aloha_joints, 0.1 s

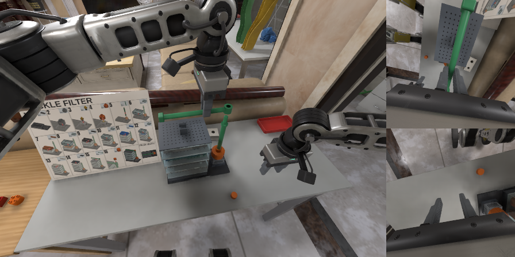R joints 85 68 -108 126 -106 73 53, 329 -261 880, 0 0 -100, -14 99 0, 42. L joints 95 6 -82 84 -85 99 -1, 418 -44 1061, 0 0 -100, 99 16 0, 13. Torso joints 442. Base. Camera 119 -2 1314, 67 -2 -74, -3 -100 0
[1.661, 0.098, -1.437, 1.471, -1.492, 1.725, -0.024, 0.12, 1.475, 1.187, -1.879, 2.204, -1.844, 1.273, 0.928, 0.38, 0.442, 0.000, 0.000, 0.000]

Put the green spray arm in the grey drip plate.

[1.655, 0.098, -1.441, 1.474, -1.499, 1.719, -0.022, 0.00, 1.475, 1.187, -1.879, 2.204, -1.844, 1.273, 0.927, 0.38, 0.442, 0.000, 0.000, 0.000]
